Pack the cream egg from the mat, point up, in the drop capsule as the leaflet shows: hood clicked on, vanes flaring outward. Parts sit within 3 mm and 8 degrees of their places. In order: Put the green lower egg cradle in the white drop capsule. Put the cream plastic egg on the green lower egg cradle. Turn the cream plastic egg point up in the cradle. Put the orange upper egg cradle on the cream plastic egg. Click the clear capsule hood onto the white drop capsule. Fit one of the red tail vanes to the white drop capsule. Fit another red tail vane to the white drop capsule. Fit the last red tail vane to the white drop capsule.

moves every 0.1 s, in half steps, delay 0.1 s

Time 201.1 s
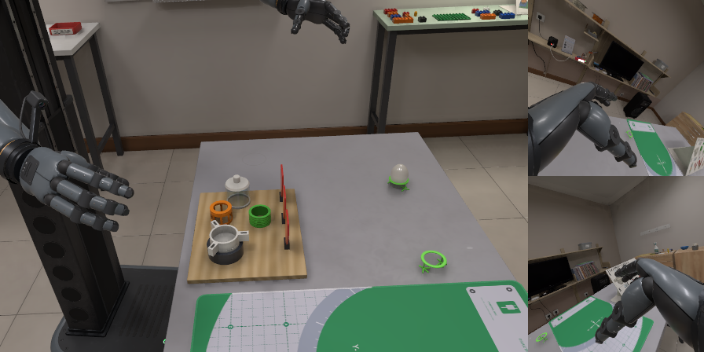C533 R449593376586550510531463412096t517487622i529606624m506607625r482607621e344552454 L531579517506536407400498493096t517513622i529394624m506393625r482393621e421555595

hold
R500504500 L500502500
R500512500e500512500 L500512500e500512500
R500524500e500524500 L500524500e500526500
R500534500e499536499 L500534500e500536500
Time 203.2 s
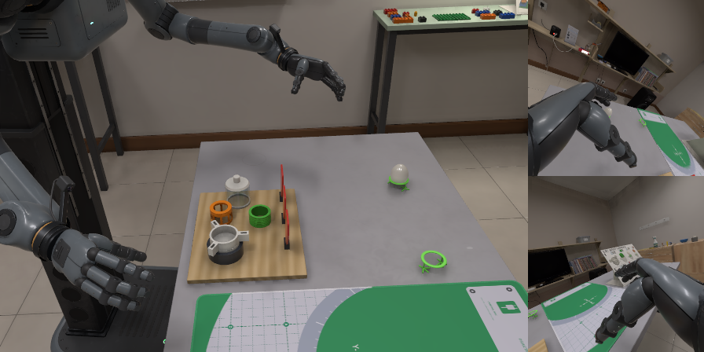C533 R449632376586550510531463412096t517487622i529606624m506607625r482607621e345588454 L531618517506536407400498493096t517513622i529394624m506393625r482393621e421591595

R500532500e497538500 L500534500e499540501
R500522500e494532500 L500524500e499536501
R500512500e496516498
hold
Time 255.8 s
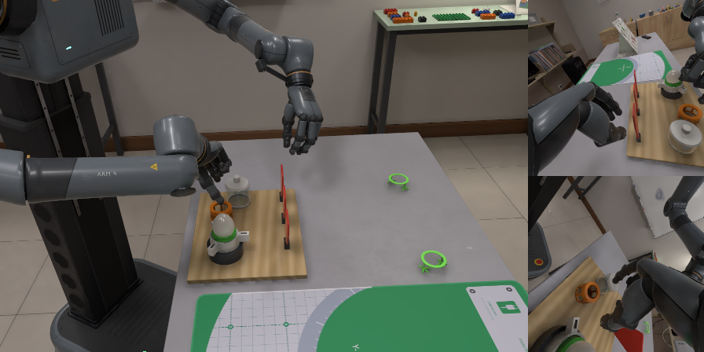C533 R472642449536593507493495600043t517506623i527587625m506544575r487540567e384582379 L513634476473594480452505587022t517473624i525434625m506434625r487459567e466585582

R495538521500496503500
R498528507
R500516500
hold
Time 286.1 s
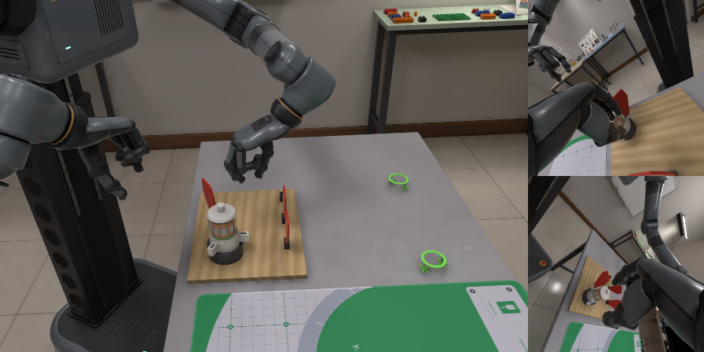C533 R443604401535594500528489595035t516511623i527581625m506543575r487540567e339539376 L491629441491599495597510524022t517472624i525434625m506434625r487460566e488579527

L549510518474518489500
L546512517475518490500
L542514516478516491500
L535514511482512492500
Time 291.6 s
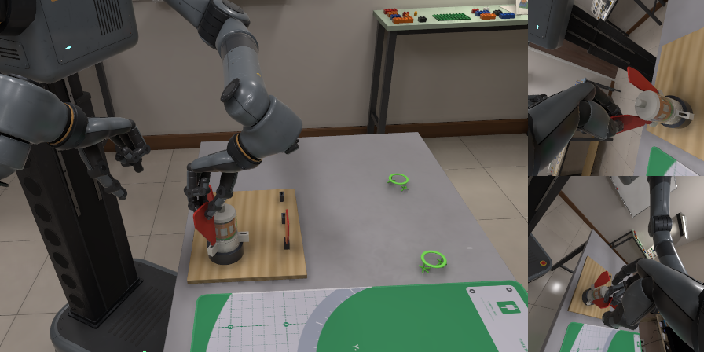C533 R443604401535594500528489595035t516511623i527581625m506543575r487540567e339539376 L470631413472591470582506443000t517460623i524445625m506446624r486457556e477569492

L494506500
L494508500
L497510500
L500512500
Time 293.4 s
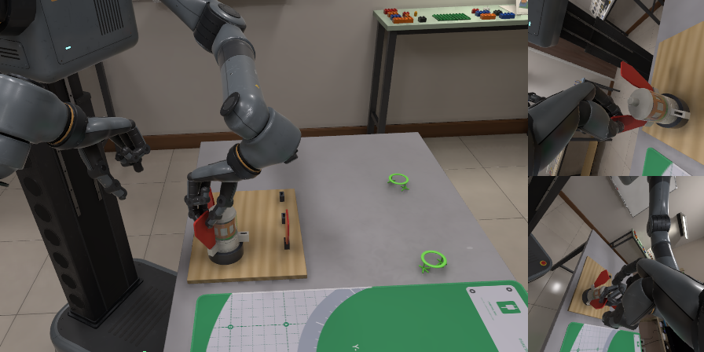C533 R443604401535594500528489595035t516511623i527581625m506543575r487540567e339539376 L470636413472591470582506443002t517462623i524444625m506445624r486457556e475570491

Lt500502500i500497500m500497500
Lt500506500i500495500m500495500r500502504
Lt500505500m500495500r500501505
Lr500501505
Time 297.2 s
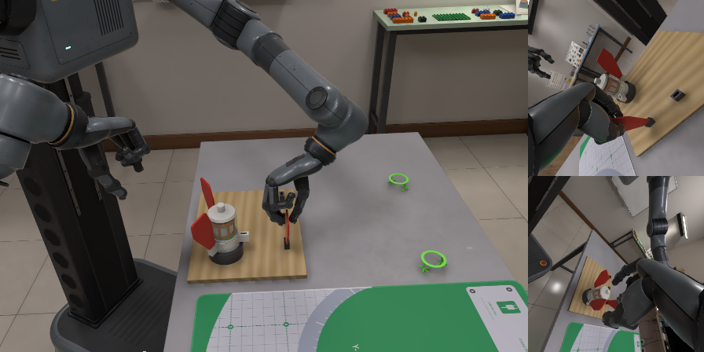C533 R443604401535594500528489595035t516511623i527581625m506543575r487540567e339539376 L508645424497594466600504501007t517466623i524443625m506443624r487460567e483571502

L500500500t500497500i500505500m500505500
Lt500495500m500504500
L500498500t500495498i500502499m500501499
L500486500t501488496i500505498m500504497r500500498
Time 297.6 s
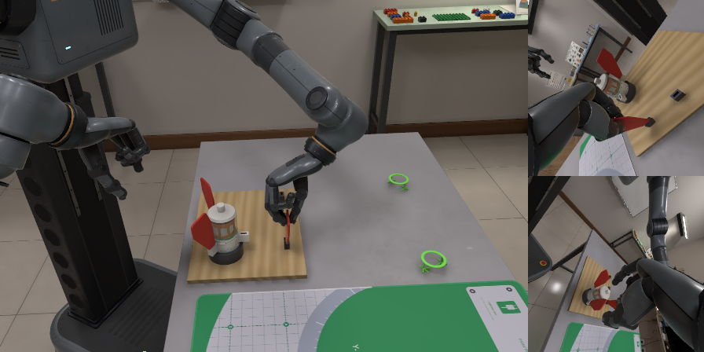C533 R443604401535594500528489595035t516511623i527581625m506543575r487540567e339539376 L508645424497594466600504501001t517464624i524447625m506447625r487460567e483571502

L500472500500498500500t502482493i499508496m500507495r500500497e517492525
L497464500499490499500t502482493i499509496m500508496
L492466500499482499500i499510496m500508496r500500497
L486474502499472501500r500500497
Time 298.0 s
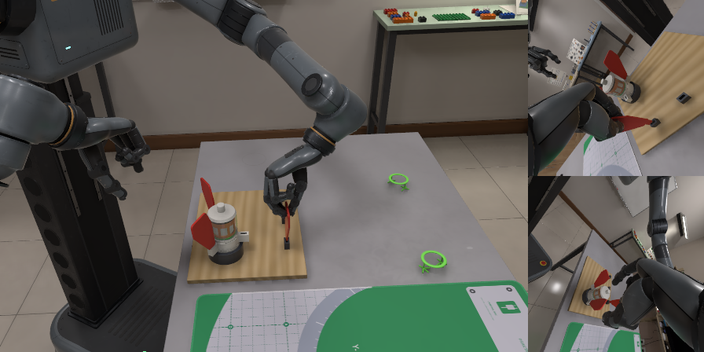C533 R443604401535594500528489595035t516511623i527581625m506543575r487540567e339539376 L507639424499594466600503506000t517462623i524447624m506447624r487460564e486571507

L484482501497466500500
L483486502497462500500r500500497
L482486501497462500500
L482488501497464500500
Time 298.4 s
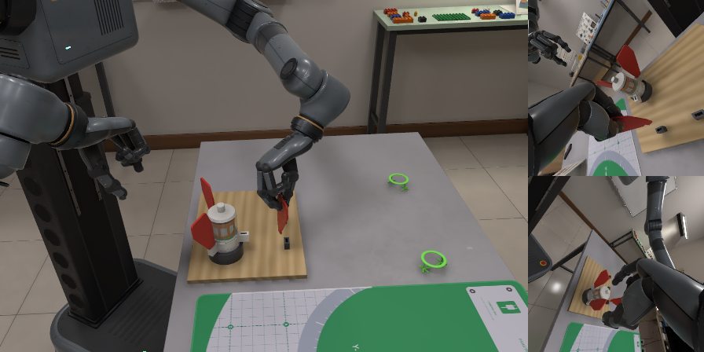C533 R443604401535594500528489595035t516511623i527581625m506543575r487540567e339539376 L504635424508594466595503531000t517462623i524447625m506447624r487460560e490574522

L483490499497464500500r500499498e504504551
L483490499497462500500
L483490499497462500500
L483490499497464500500r500499498
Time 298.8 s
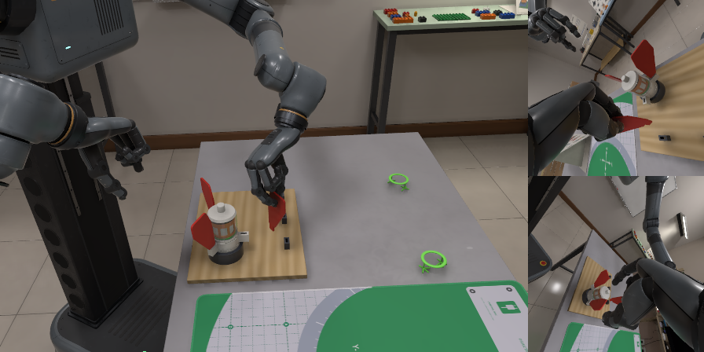C533 R443604401535594500528489595035t516511623i527581625m506543575r487540567e339539376 L501633424518593468583503556000t517462623i524447625m506447624r487459558e491576533

L483490499497464500500
L483490499499462499500
L483492499499462499500
L482490498497462500500
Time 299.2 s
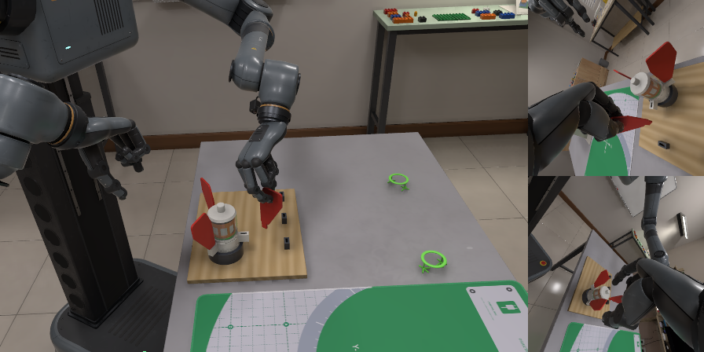C533 R443604401535594500528489595035t516511623i527581625m506543575r487540567e339539376 L498631424527593474565503576000t517462623i524447625m506447624r487458556e490577540

L483490499496462498500
L483492499497462497500
L483494499499464499500
L485494498499464499500
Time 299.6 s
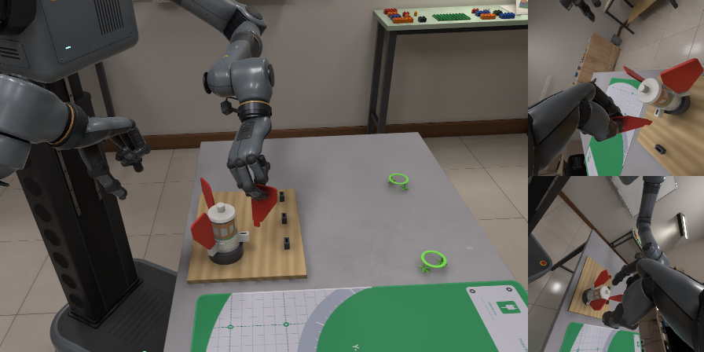C533 R443604401535594500528489595035t516511623i527581625m506543575r487540567e339539376 L494629424534592480541504591000t517462623i524447625m506447624r487458556e485584543

L485494498499464499500
L486494497499466499500
L486496497497468497500
L489498500497472497500
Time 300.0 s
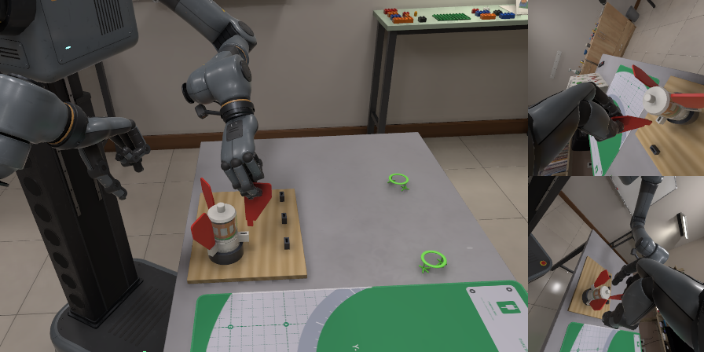C533 R443604401535594500528489595035t516511623i527581625m506543575r487540567e339539376 L491627424539592489517505598000t517462623i524447625m506447624r487458556e479592541

L490504501499478499500
L494512500500486500500
L497518500
L500512500
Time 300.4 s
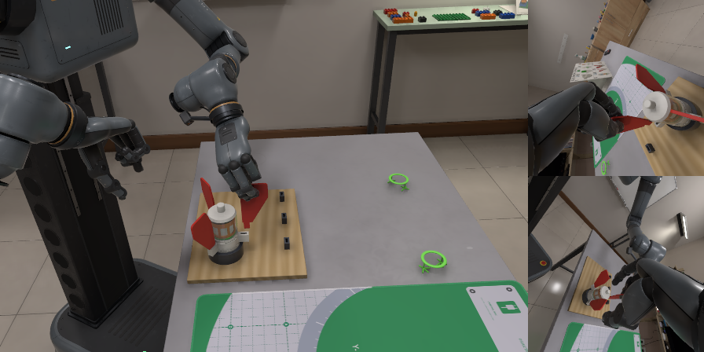C533 R443604401535594500528489595035t516511623i527581625m506543575r487540567e339539376 L490629424540591494502506600000t517462623i524447625m506447624r487458556e473597539

hold
L500500500
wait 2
L496502504500502500500
L491504505499504501500
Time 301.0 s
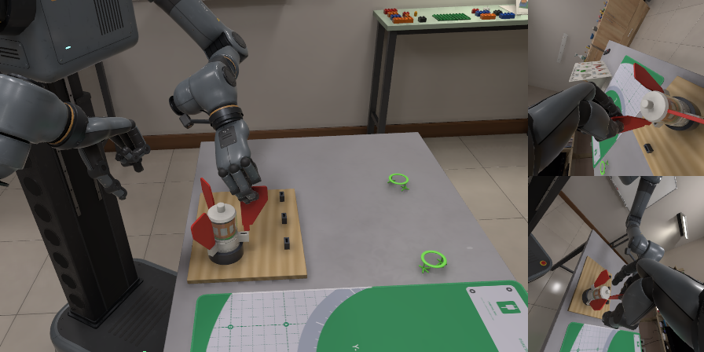C533 R443604401535594500528489595035t516511623i527581625m506543575r487540567e339539376 L490630424541591494503506600000t517462623i524447625m506447624r487458556e473598539

L490506507
L491504505500502503500
L496506501501502501500
L501506499
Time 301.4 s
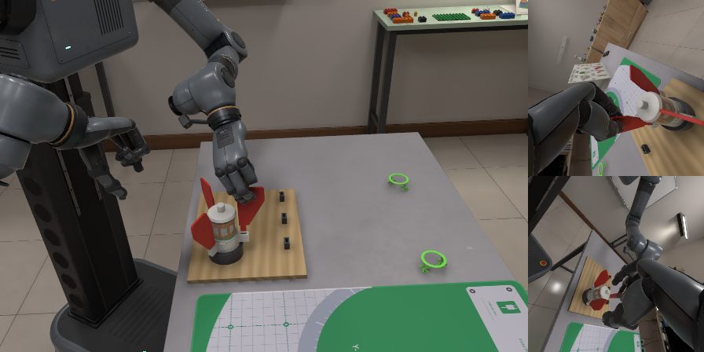C533 R443604401535594500528489595035t516511623i527581625m506543575r487540567e339539376 L488631425539592492504506600000t517462623i524447625m506447624r487458556e472598541

L504508496t503484494r500499500
L504508496
L501510499
L499510501
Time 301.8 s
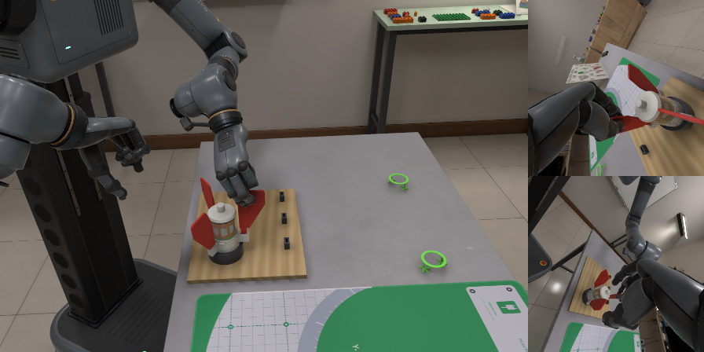C533 R443604401535594500528489595035t516511623i527581625m506543575r487540567e339539376 L488633424539592493505506600000t517462623i524447625m506447624r486457556e472598540

L497512503
L497514500
L497512500
L500508500
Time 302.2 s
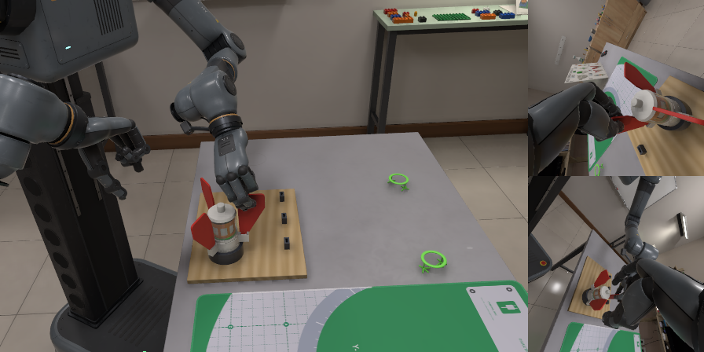C533 R443604401535594500528489595035t516511623i527581625m506543575r487540567e339539376 L488635424539592493505506600000t517462623i524447625m506447624r486457556e471599540

L500504500
hold
hold
hold
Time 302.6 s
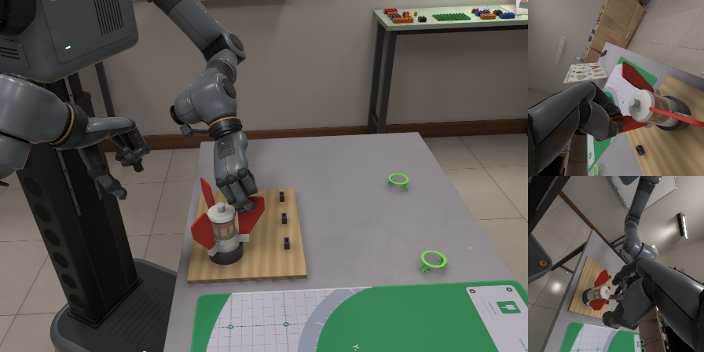C533 R443604401535594500528489595035t516511623i527581625m506543575r487540567e339539376 L488636424539592493505506600000t517462623i524447625m506447624r486457556e471599540

Lt501492498i500506498m500504499
Lt501500500i500501500m500501500
Lt500501500i500499500m500499500
Lt500501500i500498500m500498500
Lt500501500i500497500m500497500
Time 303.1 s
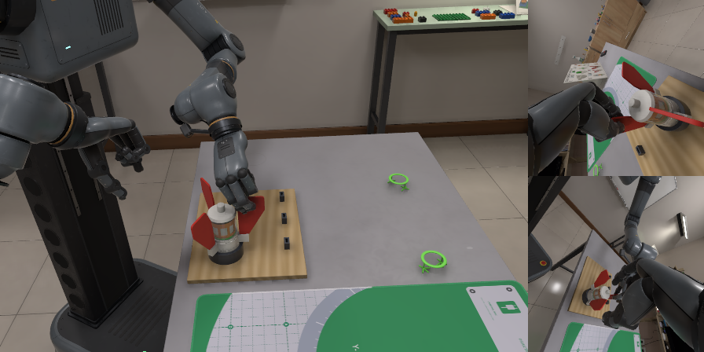C533 R443604401535594500528489595035t516511623i527581625m506543575r487540567e339539376 L488636424539592493505506600002t517464624i524446625m506446624r486457556e471599540

Lt500502500i500497500m500497500
Lt500506500i501493500m500493500r500501504
Lt500504500r500503506
Lr500503507
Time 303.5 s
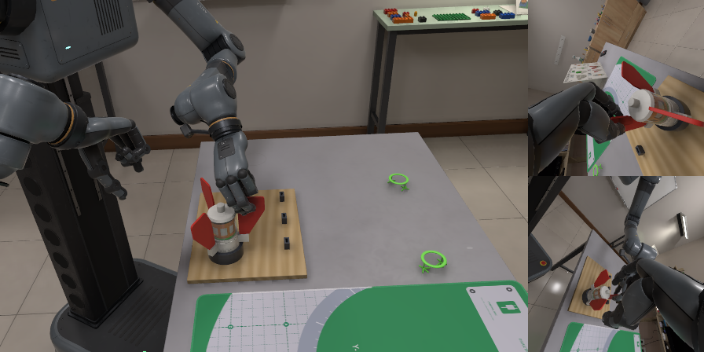C533 R443604401535594500528489595035t516511623i527581625m506543575r487540567e339539376 L488637424539592493505506600010t517468624i525440625m506441624r487458558e471599540

Lm500498500r500501506
L500492500r500500504
L500476500r500500503
L500456508t500505500i500495500m500495500
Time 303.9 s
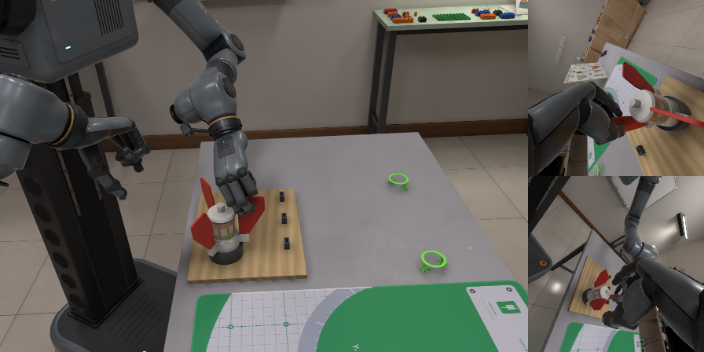C533 R443604401535594500528489595035t516511623i527581625m506543575r487540567e339539376 L488635424539592492505506600015t517469624i525437625m506438624r487460565e471599540

L501436521t500510500i501490500m500489500
L502426544t500515500i501485500m500485500
L503426568t500516500i501484500m500484500
L502432582
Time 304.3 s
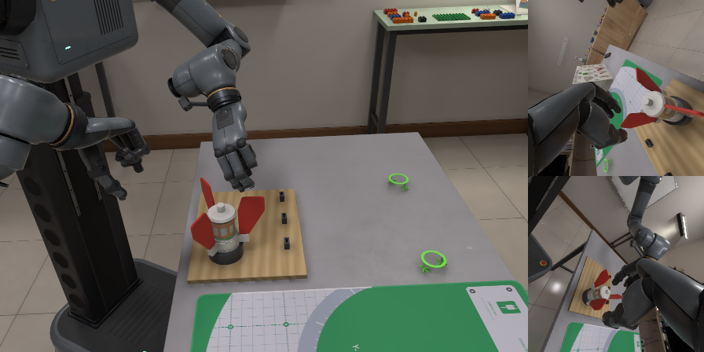C533 R443604401535594500528489595035t516511623i527581625m506543575r487540567e339539376 L488622431540592492505506600038t517480624i526426625m506425624r487460567e474596544

L501434586
L501442581
L502456567
L502472550
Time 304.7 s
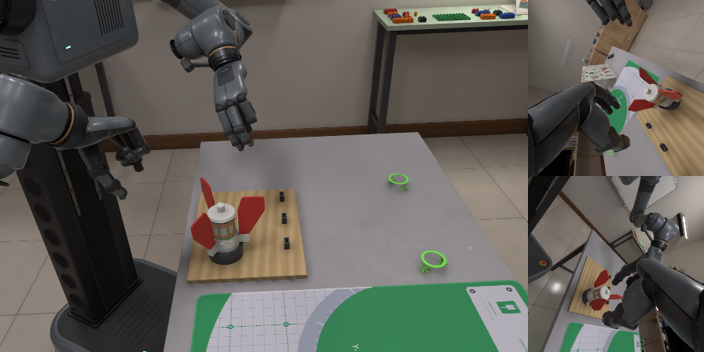C533 R443604401535594500528489595035t516511623i527581625m506543575r487540567e339539376 L488608448540591492505507600055t517489624i527417625m506417624r487460567e476591560

L501488534
L501498518
L501500507500500500500
hold
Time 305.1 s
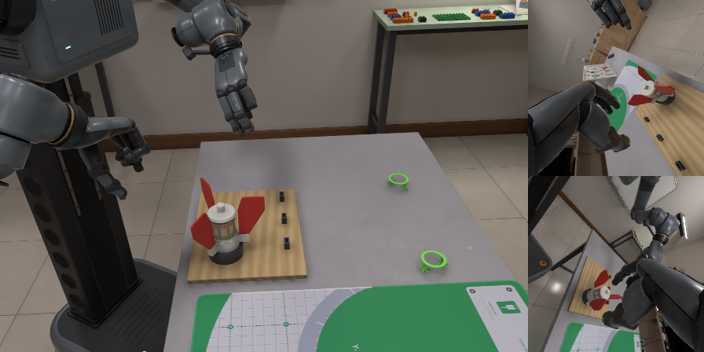C533 R443604401535594500528489595035t516511623i527581625m506543575r487540567e339539376 L488606454540592492505506600055t517489624i527417625m506417624r487460567e475588567

L500500500
hold
hold
hold
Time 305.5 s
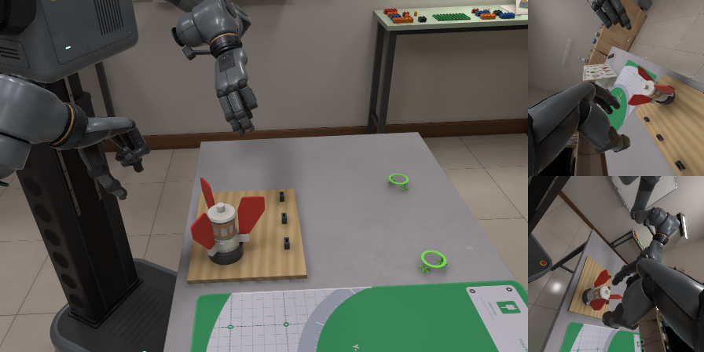C533 R443604401535594500528489595035t516511623i527581625m506543575r487540567e339539376 L488606454539592492505506600055t517489624i527417625m506417624r487460567e474587568

hold
hold
hold
hold
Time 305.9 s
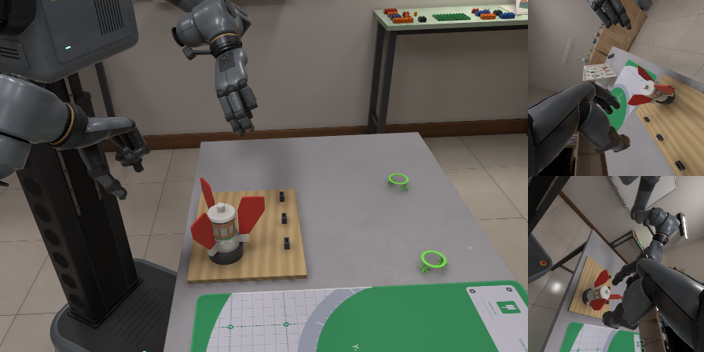C533 R443604401535594500528489595035t516511623i527581625m506543575r487540567e339539376 L488606454539592492505506600055t517489624i527417625m506417624r487460567e474587568

done
